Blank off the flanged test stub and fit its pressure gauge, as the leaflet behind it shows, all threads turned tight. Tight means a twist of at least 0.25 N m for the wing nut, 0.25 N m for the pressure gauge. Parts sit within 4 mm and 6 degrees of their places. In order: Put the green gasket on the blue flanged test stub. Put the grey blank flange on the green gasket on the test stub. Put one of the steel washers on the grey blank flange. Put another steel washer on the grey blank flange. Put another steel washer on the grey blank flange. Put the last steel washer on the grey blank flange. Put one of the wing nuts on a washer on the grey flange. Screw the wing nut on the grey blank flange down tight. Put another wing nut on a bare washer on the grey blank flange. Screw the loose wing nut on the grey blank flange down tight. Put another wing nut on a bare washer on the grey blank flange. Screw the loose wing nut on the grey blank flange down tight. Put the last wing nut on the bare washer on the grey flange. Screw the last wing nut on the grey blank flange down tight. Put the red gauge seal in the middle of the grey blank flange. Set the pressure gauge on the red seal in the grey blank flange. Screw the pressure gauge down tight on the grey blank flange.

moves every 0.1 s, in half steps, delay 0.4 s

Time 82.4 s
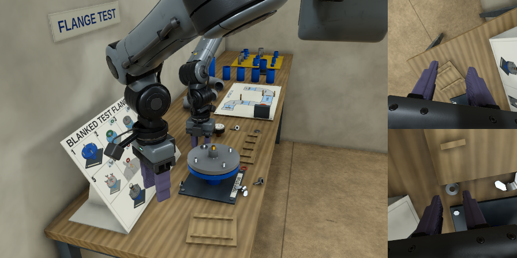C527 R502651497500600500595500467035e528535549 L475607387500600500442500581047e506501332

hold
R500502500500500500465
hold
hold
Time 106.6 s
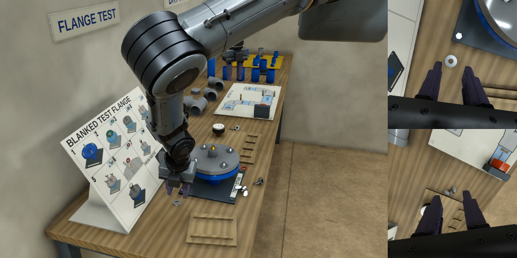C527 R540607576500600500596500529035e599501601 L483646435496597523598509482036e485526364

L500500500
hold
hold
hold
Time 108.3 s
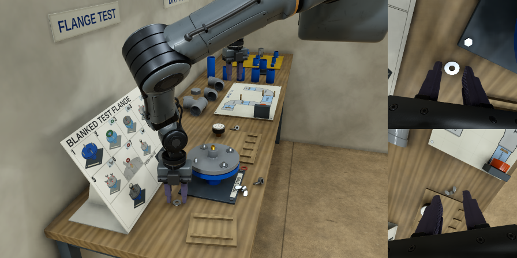C527 R540607576500600500596500529035e599501601 L482656437500600500600500493036e482534384

hold
hold
hold
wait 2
L500500500
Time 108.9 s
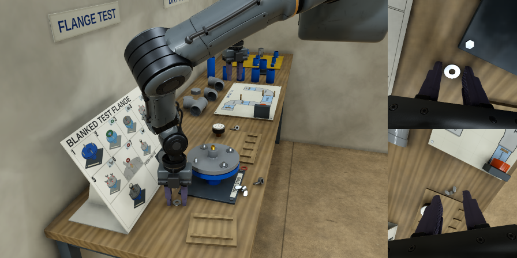C527 R540607576500600500596500529035e599501601 L482658438500600500600500493036e482535385

L500494500
L500482500
L500466500
L500464500
L500470500
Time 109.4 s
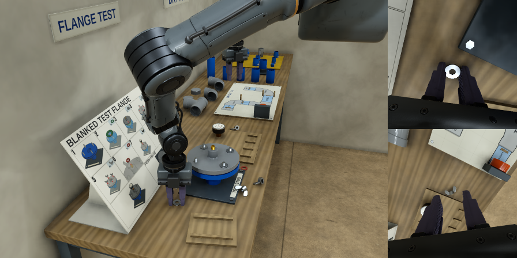C527 R540607576500600500596500529035e599501601 L482658438500600500600500493025e482535385

L500480500
hold
hold
hold
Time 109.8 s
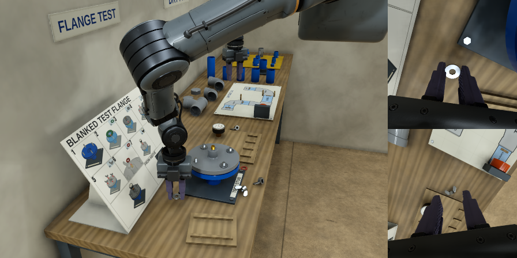C527 R540607576500600500596500529035e599501601 L482651438500600500600500493025e481532382

hold
L498484501
L501464502
L505438509
L517418518
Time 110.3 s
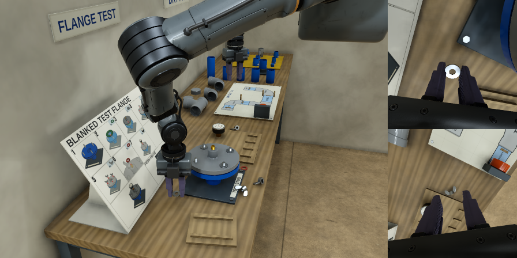C527 R540607576500600500596500529035e599501601 L482649438500600500600500493025e481530382

L531408534e484456514
L543410546
R501500502 L549428551
L549450549
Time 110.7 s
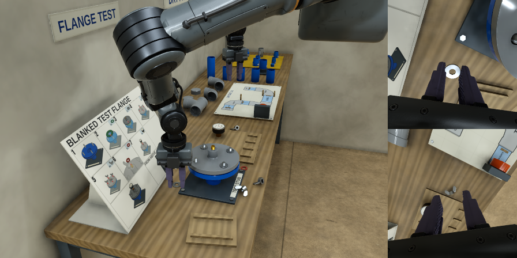C527 R540607576500600500596500529035e599501601 L482642438500600500600500493025e480526380

L538474538
L526494525
L512506511
L503508503
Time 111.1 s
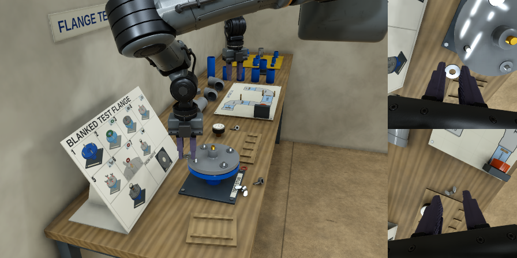C527 R540607576500600500596500529035e599501601 L492622449500600500600500493025e476518384

hold
hold
hold
hold
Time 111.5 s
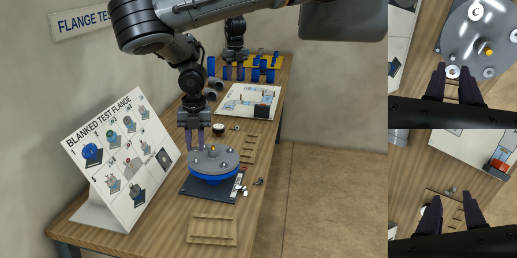C527 R540607576500600500596500529035e599501601 L497620453500600500600500493025e476519391

hold
L498500501
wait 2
L500498500
hold
L500500500
L501508502
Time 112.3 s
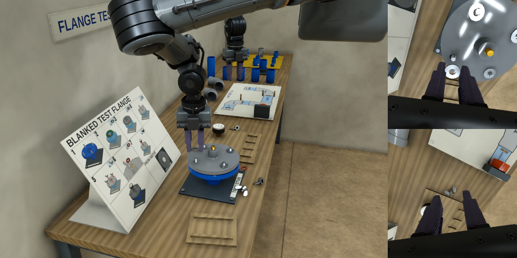C527 R540607576500600500596500529035e599501601 L496621453500600500600500493025e476519391

L501516504
L502526506
L501534508
L502532506
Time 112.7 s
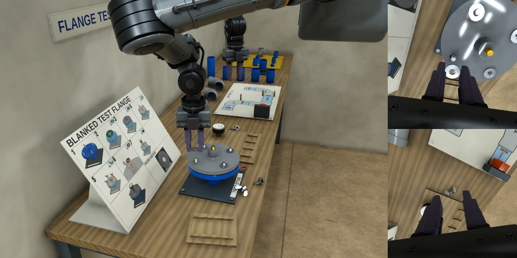C527 R540607576500600500596500529035e599501601 L496621453500600500600500493025e476519391

L501526502
L500522500
L500518500
L500514500
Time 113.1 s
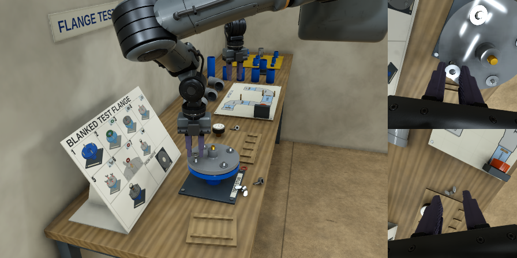C527 R540607576500600500596500529035e599501601 L497627455500600500600500493025e476522393

L500510500
L500506500
hold
hold
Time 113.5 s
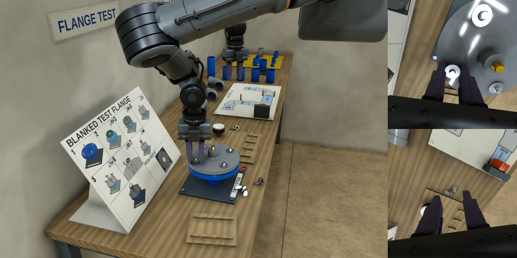C527 R540607576500600500596500529035e599501601 L497631455500600500600500493025e477525394

L500502500500500500510
hold
hold
hold
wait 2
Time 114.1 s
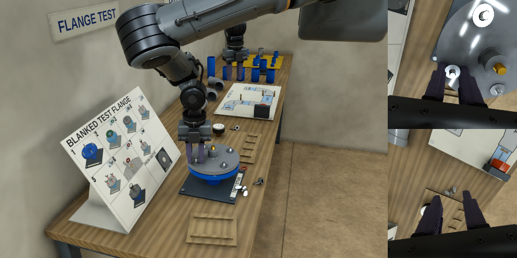C527 R540607576500600500596500529035e599501601 L497632455500600500600500493025e477526394

R501508496501498502495 L502498499
R501520489503494501500 L502492499
R502540476503490501500 L496480489500490500500
R502562461503484503500 L488466472500476500500
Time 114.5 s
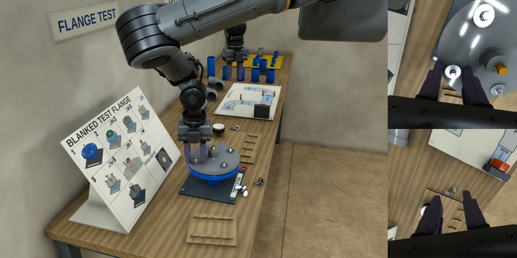C527 R540607576500600500596500529035e599501601 L497632455500600500600500493035e477526394

R504580450506480504500 L481460445500458500500
R506590445508478506500e455552492 L475462420500438500500
R506590443506478506500e455560486 L469464398500422500500
R506586445506478504500 L467466391500412500500
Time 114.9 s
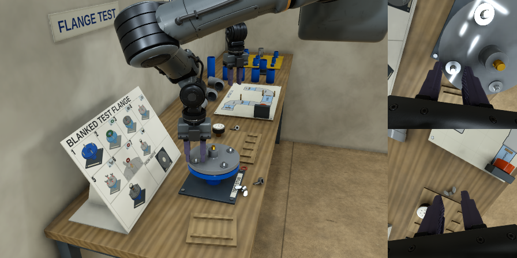C527 R540614572499600501594500534030e596503601 L496629453500600500600500499035e477525392

R504568456506482504500 L464468390500408500500e543466386
R503546472503488503500 L463470388499408498500e551462391
R502526487503494501500 L465470387499410498500
R501510496 L466468389498410501500
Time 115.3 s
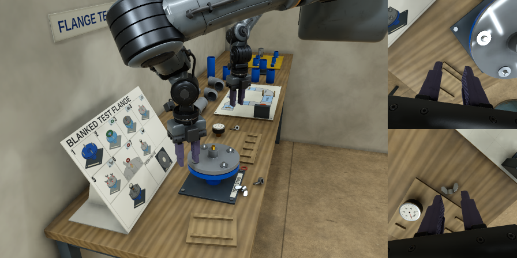C527 R542633560495600506587501549030e585513599 L490621435500600500588500547035e480520373

L467470391498412501500
L467472399500418500500
L473478416500432500500
R500500500 L482484441500452500500
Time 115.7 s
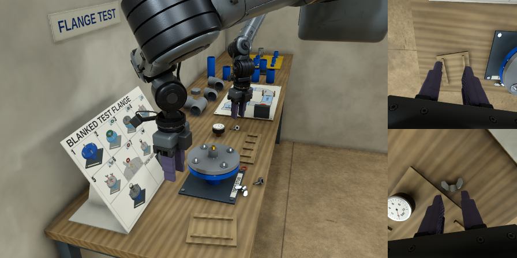C527 R542642555493599508583501556030e578520596 L483614410500600500537500593035e491512348

L489490468500474500500
L496496489498490501500
L497500499
hold
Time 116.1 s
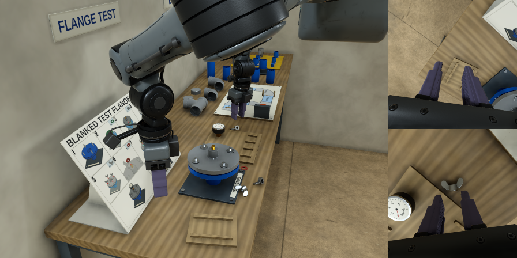C527 R542642555493599508583501556030e578521596 L477608391500600500486500599035e506507332

hold
R498510501
R499524503501500502500
R499536504501502502500e502524493
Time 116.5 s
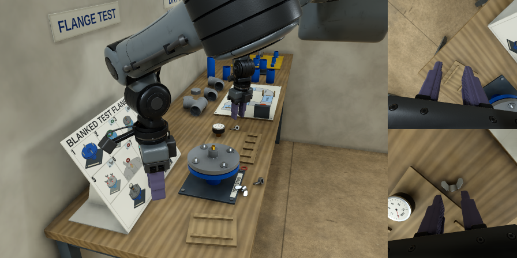C527 R542642555493599508583501556030e578521596 L475607387500600500473500596035e509506330

R499544504e506532492
R499540503
R499532503
R497520503
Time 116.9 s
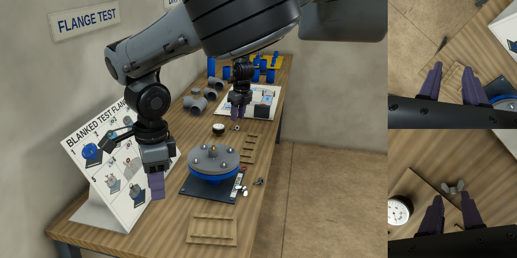C527 R542645555492599509583502556030e577522595 L475607387500600500474500596035e509506330

R498512501
hold
hold
R501500502501500502470
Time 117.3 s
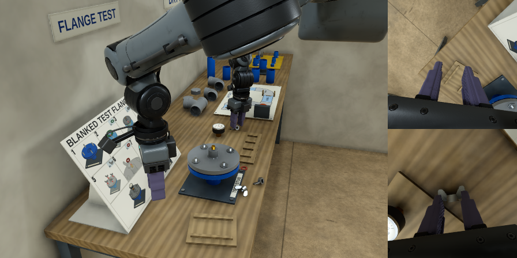C527 R542654556492599509583502555030e577528593 L475607387500600500474500596035e508506330

hold
hold
hold
hold
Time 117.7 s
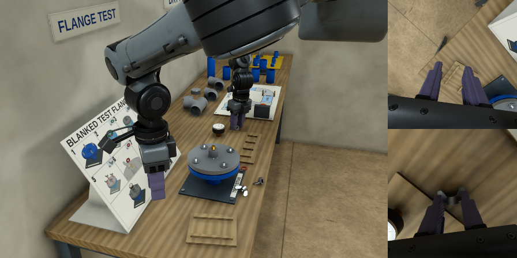C527 R542655556492599509583502555030e576529593 L475607387500600500474500596035e508506330

hold
hold
hold
R500498500
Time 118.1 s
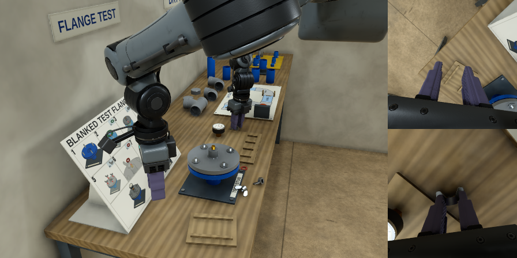C527 R542655556491599509583502555019e577529593 L475607387500600500474500596035e508506330

R500494500
R498486501
R498474501
R499464498
R500466500
R500474500
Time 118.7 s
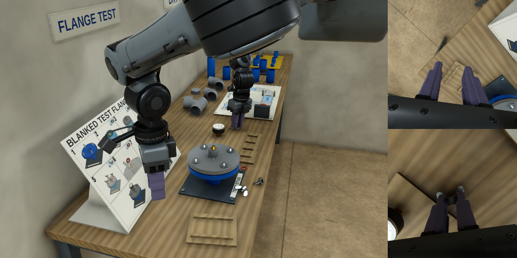C527 R542654556492599509583502555018e577528593 L475607387500600500474500596035e509506330

hold
R500496500
hold
hold
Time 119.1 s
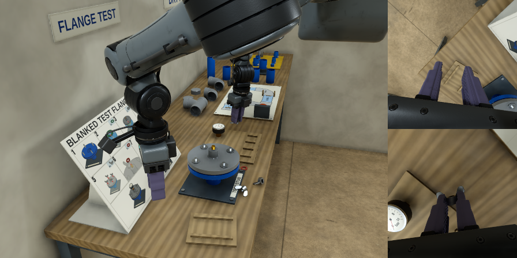C527 R541648556491599509583502555018e579525595 L475607387500600500474500596035e509506330

R497492486
R493480468
R485466444502498499500
R481458422503496501500e443506482
R478464406503496501500
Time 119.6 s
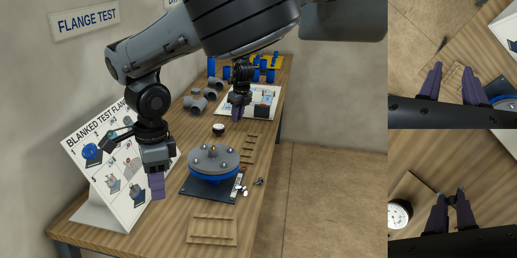C527 R541646556492599509583502555018e580524595 L475607387500600500474500596035e509506330

R476476400503496501500
R479504410503496501500
R483528427503496501500
R491538455
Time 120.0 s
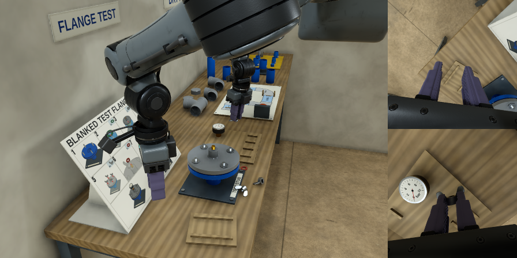C527 R538638542491599510582502557018e573525593 L475607387500600500474500596035e508506330

R495534479502498499500
R500520494
hold
hold
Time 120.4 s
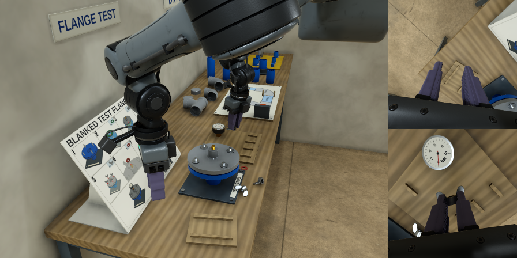C527 R534640524489599511581502559018e557533582 L475607387500600500474500596035e508506330

hold
hold
R500510500
R500524500e496506495
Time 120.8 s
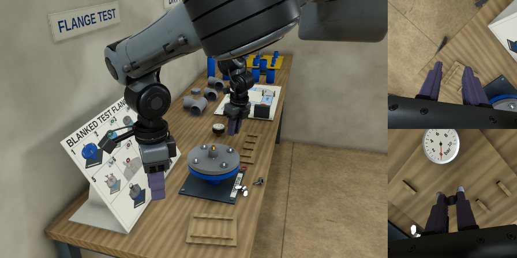C527 R534644522490599512580501560018e554537579 L475607387500600500474500596035e508506330

R500534500
R497536499
R500528500
R502516499
hold
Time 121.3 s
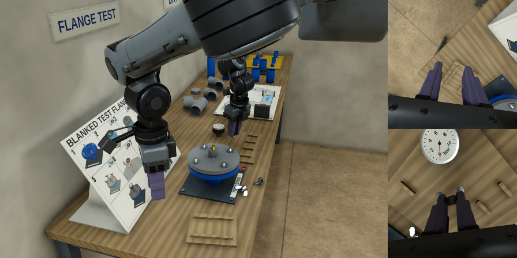C527 R534646523490599512580501560018e554538578 L475607387500600500474500596035e508506330

R498500501501500502514
R498500501
hold
hold
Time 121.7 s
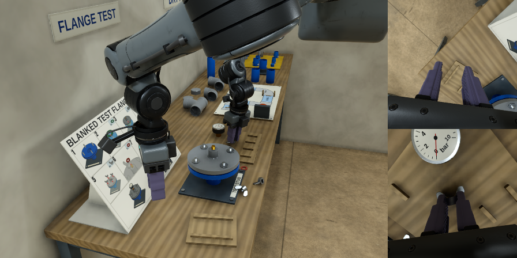C527 R534653522490599512580501560018e554540576 L475607387500600500474500596035e509506330

hold
hold
hold
hold
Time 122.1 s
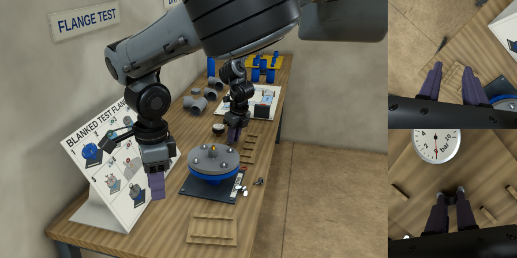C527 R534653522489599512580501560018e554541576 L475607387500600500474500596035e509506330

R500492500
R500484500497500499526
R497474503491498492500
R494470506484496484500
R489474512472494474500
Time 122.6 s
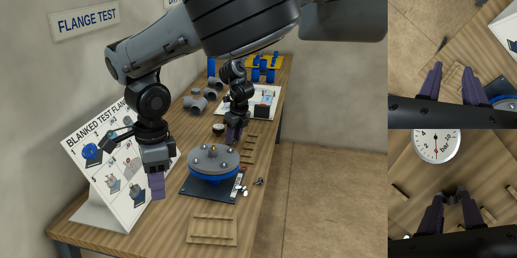C527 R534653522489599512580501560032e554540576 L475607387500600500474500596035e509506330

R487478513461492467500
R486482515458490464500
R486486513459490466500
R488488508468494475500
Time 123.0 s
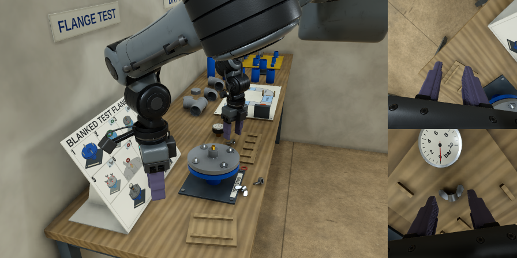C527 R533647523497600503579500561057e555536580 L475607387500600500474500596035e509506330

R493492504480496484500
R499496503489498491500
hold
hold
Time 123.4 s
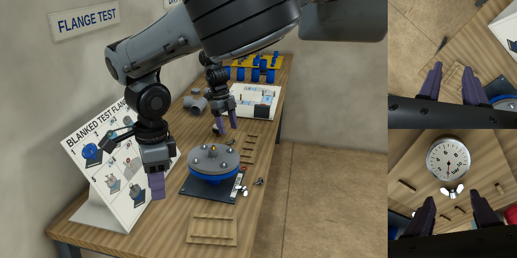C527 R530644526520595477575500566058e556531583 L475607387500600500474500596035e509506330

hold
hold
hold
R500502500
